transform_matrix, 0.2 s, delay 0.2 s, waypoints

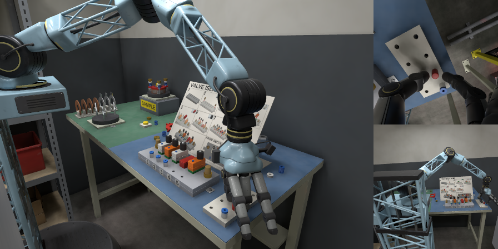R 455 -670 43, -2 -4 -100, -38 -92 4, 26, tips 0 -26 176, 30 125 157, 0 24 178, -30 125 157. Base. Camera 64 -1007 443, 54 77 -35, 82 -57 0
matrix: 0.924 -0.383 -0.017 0.455 -0.383 -0.923 -0.041 -0.670 0.000 0.044 -0.999 0.043; gripper: 0.026; thumb: 0.000 -0.026 0.176; index: 0.030 0.125 0.157; middle: 0.000 0.024 0.178; ring: -0.030 0.125 0.157
base: 0.000 0.000 0.000

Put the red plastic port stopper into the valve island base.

matrix: 0.924 -0.383 -0.015 0.455 -0.383 -0.923 -0.043 -0.670 0.002 0.046 -0.999 0.038; gripper: 0.027; thumb: 0.000 -0.026 0.177; middle: 0.000 0.024 0.179; ring: -0.030 0.124 0.158
